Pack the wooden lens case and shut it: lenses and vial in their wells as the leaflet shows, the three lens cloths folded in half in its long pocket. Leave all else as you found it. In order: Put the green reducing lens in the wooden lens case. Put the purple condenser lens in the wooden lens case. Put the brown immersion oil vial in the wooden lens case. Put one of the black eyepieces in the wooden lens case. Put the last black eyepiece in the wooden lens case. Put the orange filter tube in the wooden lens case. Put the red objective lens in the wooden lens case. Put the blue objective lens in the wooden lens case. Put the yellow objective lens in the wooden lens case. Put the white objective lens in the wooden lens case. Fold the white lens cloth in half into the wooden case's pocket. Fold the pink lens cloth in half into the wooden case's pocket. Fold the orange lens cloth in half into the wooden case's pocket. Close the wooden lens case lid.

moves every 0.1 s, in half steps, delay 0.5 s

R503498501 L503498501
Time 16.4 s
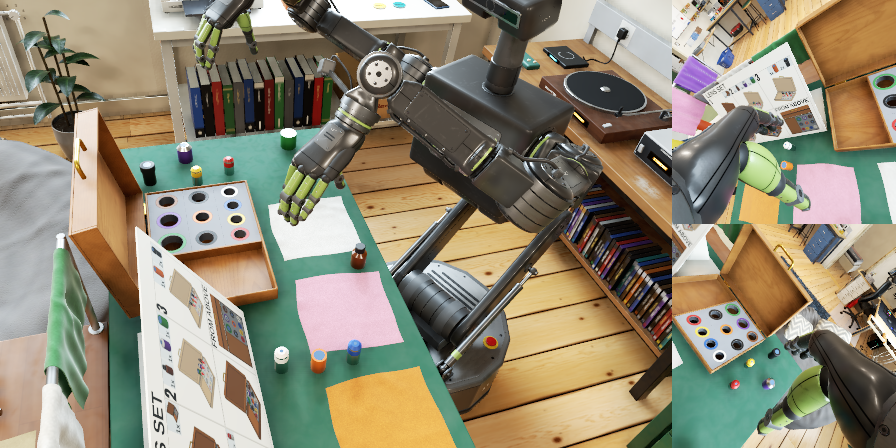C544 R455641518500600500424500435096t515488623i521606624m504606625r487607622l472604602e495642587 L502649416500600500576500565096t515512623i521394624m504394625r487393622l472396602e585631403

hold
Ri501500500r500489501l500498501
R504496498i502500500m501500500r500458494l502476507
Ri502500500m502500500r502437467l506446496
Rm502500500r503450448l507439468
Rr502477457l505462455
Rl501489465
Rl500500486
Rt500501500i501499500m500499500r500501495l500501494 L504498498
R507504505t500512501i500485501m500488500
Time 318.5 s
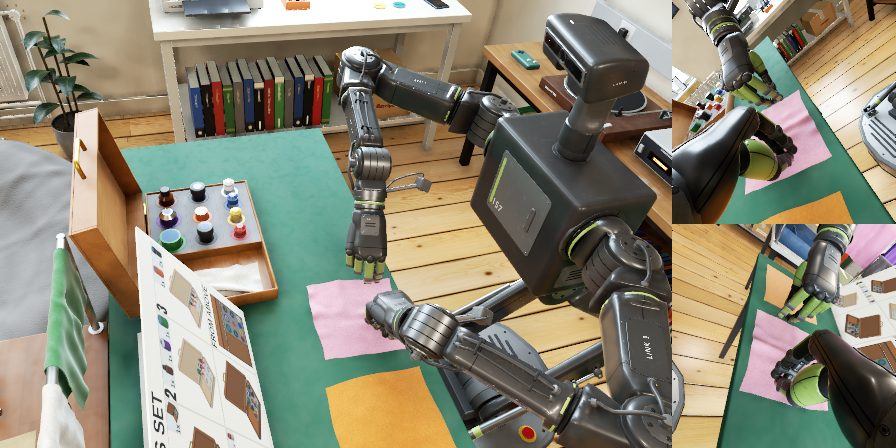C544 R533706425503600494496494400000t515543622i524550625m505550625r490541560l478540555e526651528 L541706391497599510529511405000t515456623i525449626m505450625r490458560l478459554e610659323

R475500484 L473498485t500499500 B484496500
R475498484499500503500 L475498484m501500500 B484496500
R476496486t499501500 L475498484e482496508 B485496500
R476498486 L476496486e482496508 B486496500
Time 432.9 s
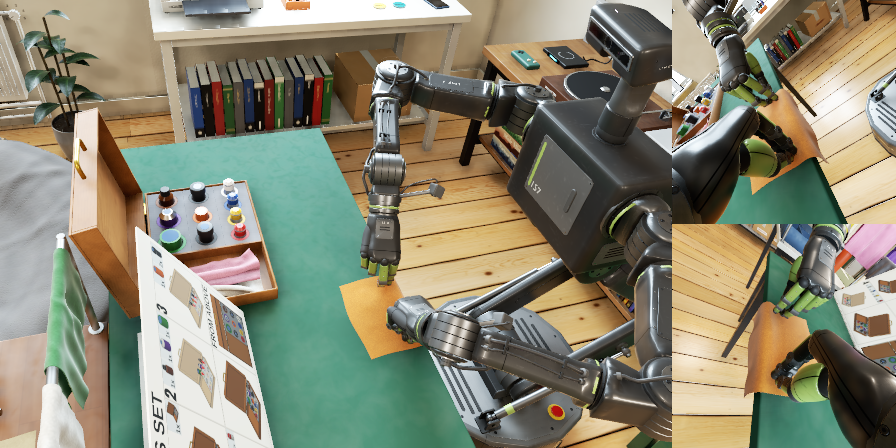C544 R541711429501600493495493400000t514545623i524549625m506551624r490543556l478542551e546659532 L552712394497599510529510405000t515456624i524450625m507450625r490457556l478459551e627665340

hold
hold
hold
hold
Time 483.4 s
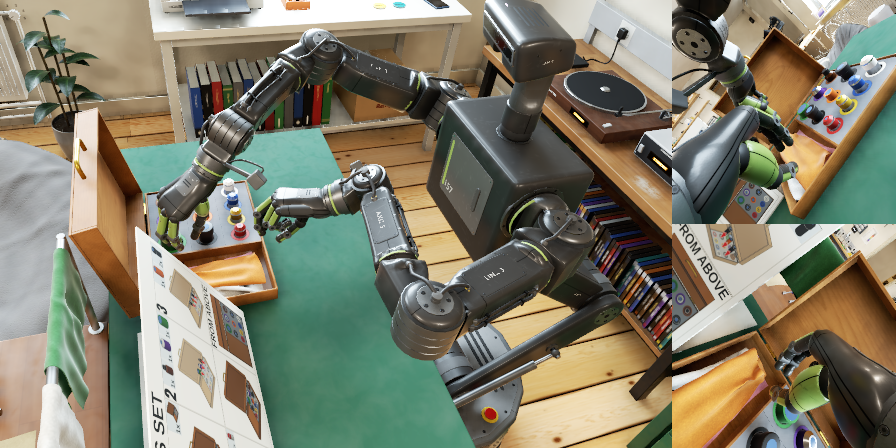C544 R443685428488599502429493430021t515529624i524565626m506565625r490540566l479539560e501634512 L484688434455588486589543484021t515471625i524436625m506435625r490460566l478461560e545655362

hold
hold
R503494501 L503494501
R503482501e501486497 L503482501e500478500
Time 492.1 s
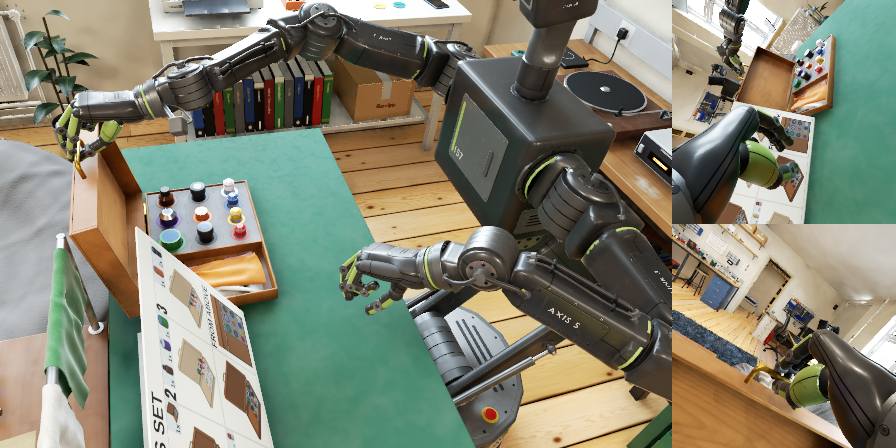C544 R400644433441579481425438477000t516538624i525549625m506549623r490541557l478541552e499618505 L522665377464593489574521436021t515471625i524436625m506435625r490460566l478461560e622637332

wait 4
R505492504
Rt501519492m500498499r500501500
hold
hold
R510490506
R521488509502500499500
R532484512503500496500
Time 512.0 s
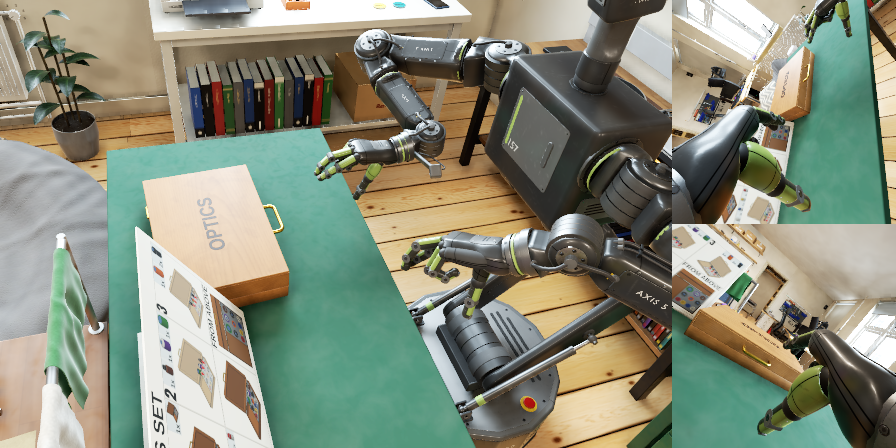C544 R515687475438576481428435478096t515488623i524606624m506606625r490541565l478539560e536653560 L553664385464593489574521436096t515513623i524394624m507394625r490460566l478461560e653638341

R492482498502500495500 L502498499
R495486498503500496500 L502498499
R497490499501500497500
R498492501501500497500
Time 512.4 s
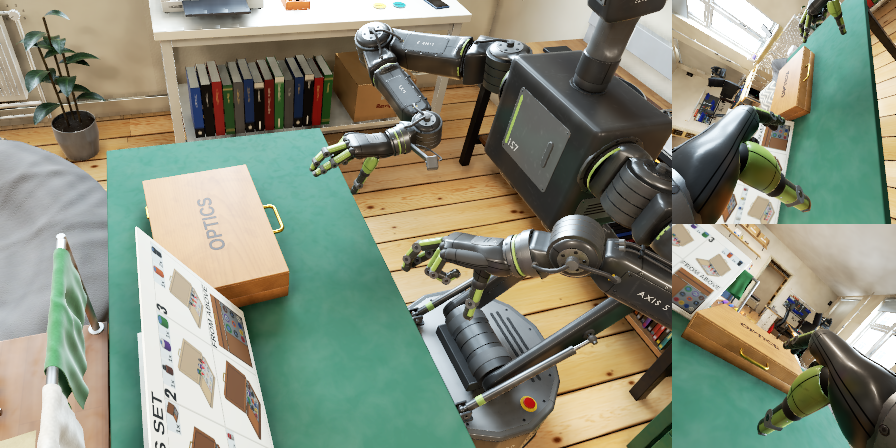C544 R513684474441579482425438477096t515488623i524606624m506606625r490541565l478539560e536649561 L553665384464593489574521436096t515513623i524394624m507394625r490460566l478461560e654638341

hold
hold
hold
hold
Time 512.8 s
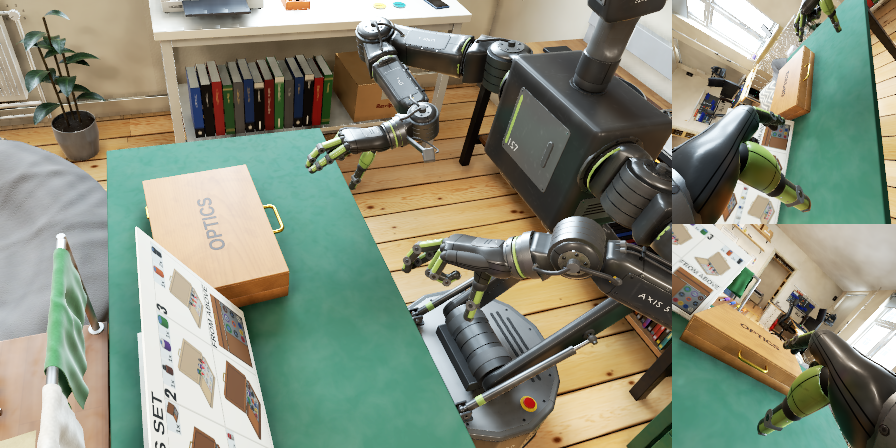C544 R511681473444581483422442476096t515488623i524606624m506606625r490541565l478539560e535647561 L553665383464593489574521436096t515513623i524394624m507394625r490460566l478461560e654638341

hold
hold
hold
hold
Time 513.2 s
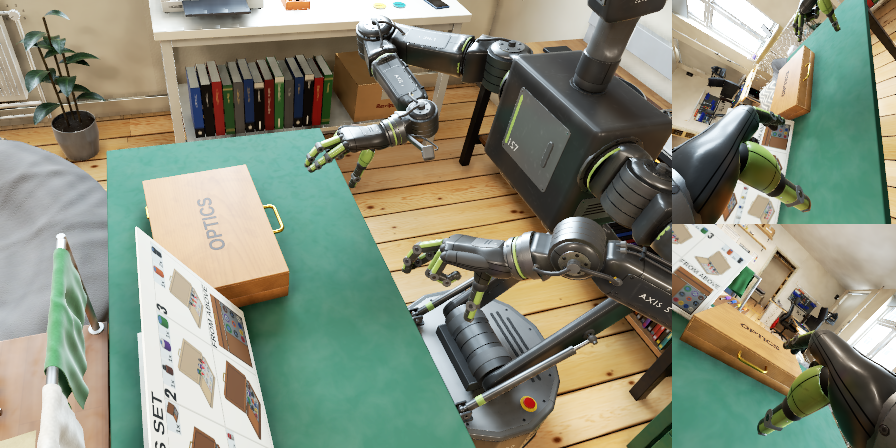C544 R511680473445582483422442476096t515488623i524606624m506606625r490541565l478539560e535646561 L553665383464593489574521436096t515513623i524394624m507394625r490460566l478461560e654638341

hold
hold
hold
hold
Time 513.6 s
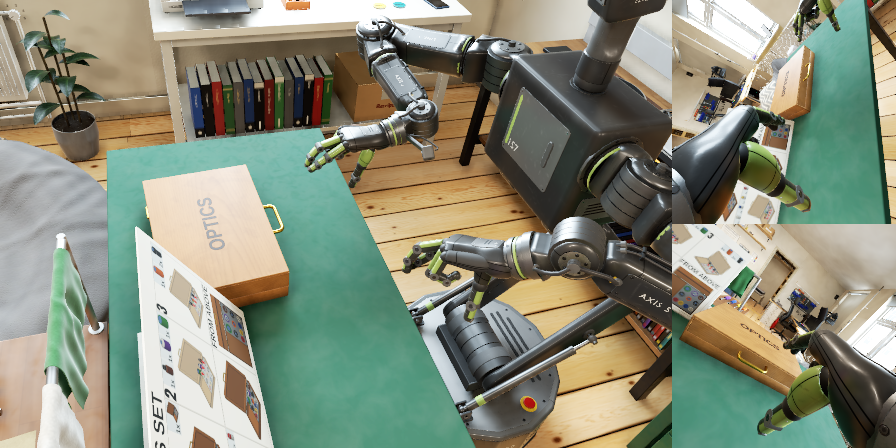C544 R511680473445582483422442476096t515488623i524606624m506606625r490541565l478539560e535646561 L553665383464593489574521436096t515513623i524394624m507394625r490460566l478461560e654638341

hold
hold
hold
hold
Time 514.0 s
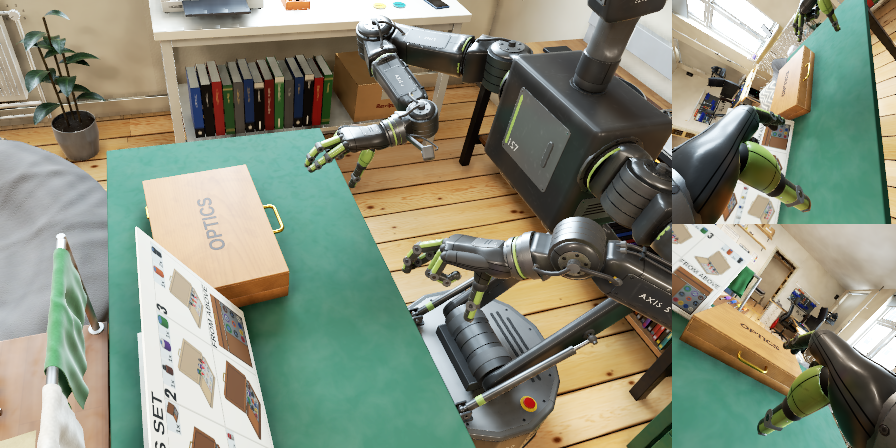C544 R511680473445582483422442476096t515488623i524606624m506606625r490541565l478539560e535646561 L553665383464593489574521436096t515513623i524394624m507394625r490460566l478461560e654638341

done
